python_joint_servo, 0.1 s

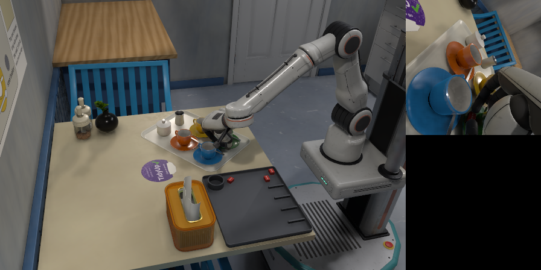R joints -10 18 107 -73 84 62, 560 -80 773, -32 -25 -91, 51 -86 6, 6, tips 24 47 155, 26 85 157, 9 65 89, -14 61 80, -31 59 72. Torso joints 299. Base. Camera 951 1082 1655, -22 -79 -57, -97 25 3
arm.servo_j([-0.178, 0.309, 1.868, -1.281, 1.460, 1.079])
arm.gripper.move(0.006)
arm.move_thumb(0.024, 0.047, 0.155)
arm.move_index(0.026, 0.085, 0.157)
arm.move_middle(0.009, 0.065, 0.089)
arm.move_ring(-0.014, 0.061, 0.080)
arm.move_little(-0.031, 0.059, 0.072)
torso.move(0.299)
base.move(0.000, 0.000, 0.000)

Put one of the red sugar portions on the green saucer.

arm.gripper.move(0.008)
arm.move_thumb(0.024, 0.046, 0.155)
arm.move_index(0.025, 0.086, 0.157)
arm.move_middle(0.009, 0.064, 0.089)
arm.move_ring(-0.015, 0.061, 0.080)
arm.move_little(-0.031, 0.059, 0.073)
